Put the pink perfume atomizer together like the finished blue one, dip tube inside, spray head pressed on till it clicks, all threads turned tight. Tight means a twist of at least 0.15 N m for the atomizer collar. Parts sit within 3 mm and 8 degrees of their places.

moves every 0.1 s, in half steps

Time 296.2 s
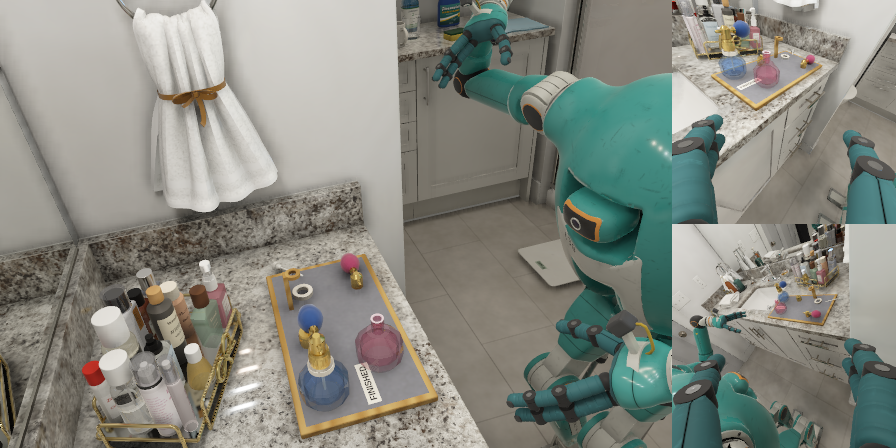C533 R562584503460550423431539561126t500425646i512574647m488574647e582620585 L560637365433548557562494578126t500575645i512426647m488426647e649664335

hold
R502492501e487496495 L500490500e511484492
R505476503499500502500e466484486 L500472500499500502500e526452482
R506458501498500504500e459466483 L502452501498500504500e536426479
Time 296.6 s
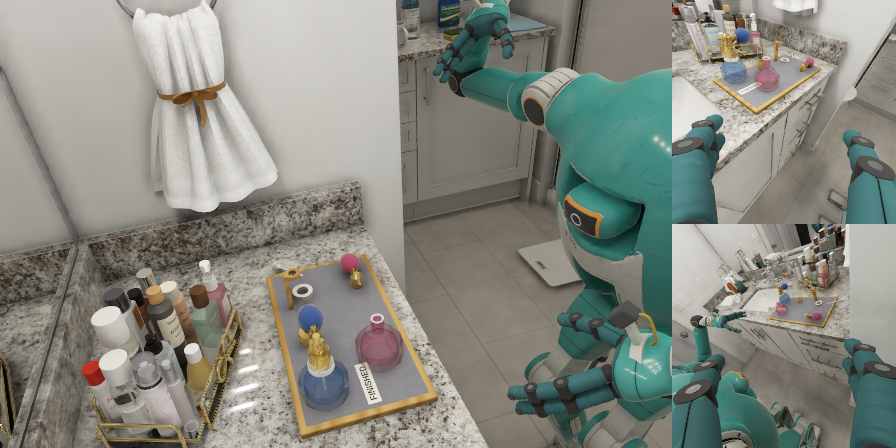C533 R563580503460549422430539560126t500425646i512574647m488574647e578618584 L560632365432547556562495578126t500575645i512426647m488426647e651660333

R506448501e464454483 L503444499e536416481
R504448502501500503500e472450485 L503448499499500502500e531418485
R500456500502500501500e478456486 L500458500500500500500e528426490
R495472497e485472485 L498478499501500498500e529436497
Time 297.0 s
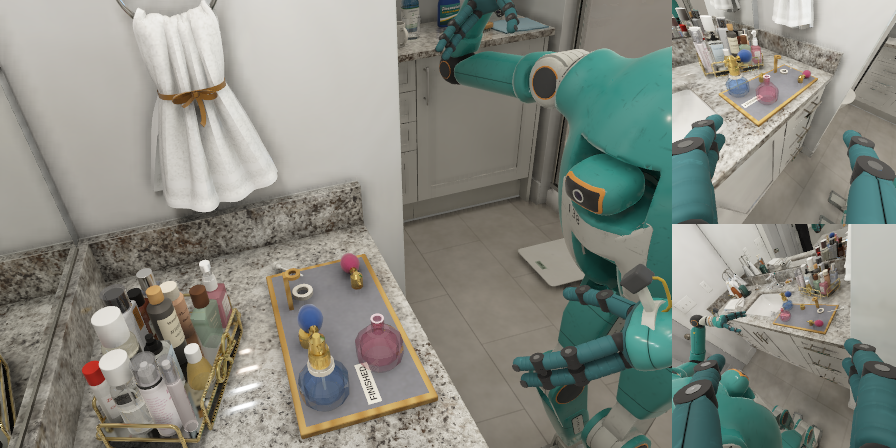C533 R564569503459548422430538560126t500425646i512574647m488574647e572608580 L561621365432547556562496578126t500575645i512426647m488426647e658642330

R489492494502502496500e486490483 L496502498502500496500e527454501
R490504497e488502489 L498514499502500496500e516478500
R494506499501500498500
R500500500
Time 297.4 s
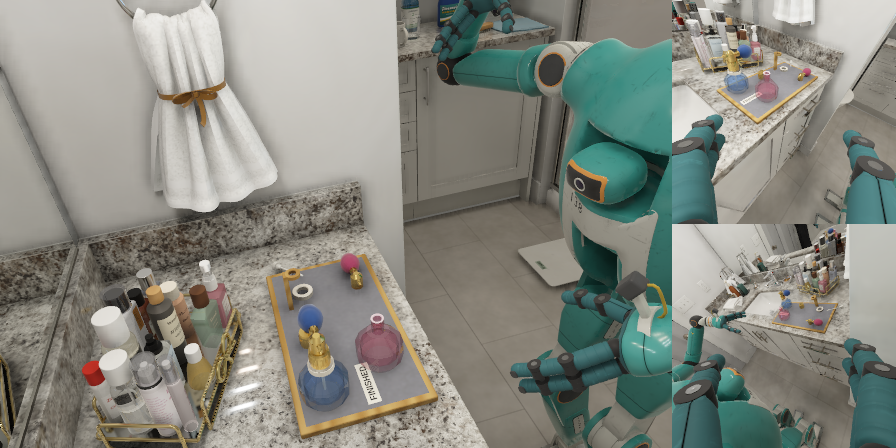C533 R562570503460550423431539561126t500425646i512574647m488574647e570607578 L560623365433548557562494578126t500575645i512426647m488426647e662636330

hold
R503498499t500502500i500498500m500498500 Lt500497500i500503500m500503500
R504510493501490503500t500511500i500489500m500489500 L499496502498500499500t500489500i500511500m500511500
R507524483501478507500t500512500i500488500m500488500 L497492501495502497500t500488500i500512500m500512500
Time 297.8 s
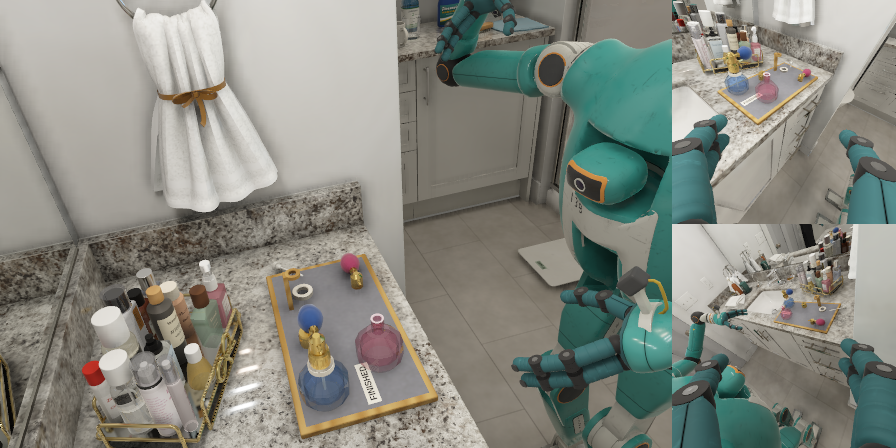C533 R563571501464549421427537557118t500432646i512567647m488567647e569608577 L560622365433549556562495578118t500568646i512433647m488433647e662635329

R509534484499462515500t500510499i500489499m500489499 L495490502492502498500t500490500i500511500m500511500
R512540491497448523500t500507499i500490499m500490499 L493490501492502498500t500492500i500511500m500511500
R513546493495440527500t500506500i500496500m500496500e493596451 L492486502490504497500t500494500i500511500m500511500
R511550492493440530500t500506500i500496500m500496500e513596455 L491484504488504496500t500494500i500511500m500511500
